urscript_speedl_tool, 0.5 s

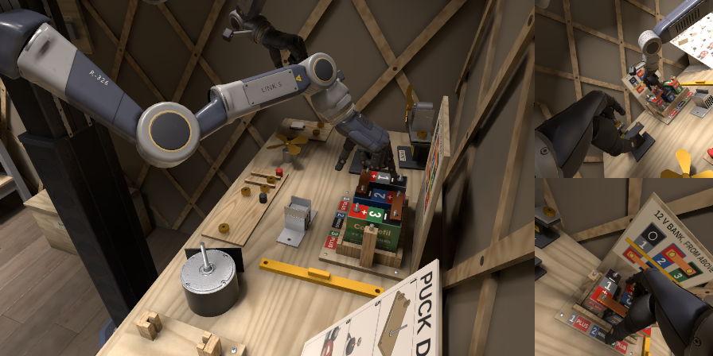R 192 430 633, 2 100 0, 94 -2 -34, 70, tips 15 -11 123, 16 104 124, 6 43 78, -10 40 66, -21 39 60. L 59 314 920, 37 85 -37, -60 52 60, 31, tips 15 -15 125, 15 -78 125, 6 -43 74, -10 -41 66, -22 -39 59. Base. Camera 574, -3 57 82, 100 5 0

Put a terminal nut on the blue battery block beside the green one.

speedl(in_tool([-0.048, -0.011, -0.050, 0.00, -0.04, 0.25]), a=5) # right
rq_move(127) # right
set_thumb([0.001, 0.035, 0.002]) # right
set_index([-0.002, -0.031, 0.004]) # right
set_middle([0.000, 0.000, -0.003]) # right
set_ring([0.000, 0.000, 0.000]) # right
set_little([0.000, 0.000, 0.000]) # right
speedl(in_tool([0.000, 0.000, 0.000, 0.00, 0.00, 0.00]), a=5) # left
rq_move(174) # left
set_thumb([0.000, 0.000, 0.000]) # left
set_index([0.000, 0.000, 0.000]) # left
set_middle([0.000, 0.000, 0.000]) # left
set_ring([0.000, 0.000, 0.000]) # left
set_little([0.000, 0.000, 0.000]) # left
set_base([0.000, 0.000, 0.000])
